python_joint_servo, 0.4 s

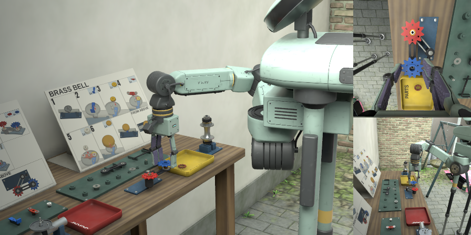R joints 76 104 -72 127 -68 95 -24, 580 -59 75, 0 0 -100, 98 -21 0, 50. Torso joints 619. Camera -90 1233 675, 41 -86 -30, -91 -42 -4
arm.servo_j([1.325, 1.819, -1.265, 2.210, -1.190, 1.661, -0.418])
arm.gripper.move(0.050)
torso.move(0.619)

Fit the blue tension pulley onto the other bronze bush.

arm.servo_j([1.325, 1.815, -1.272, 2.215, -1.196, 1.657, -0.416])
arm.gripper.move(0.044)
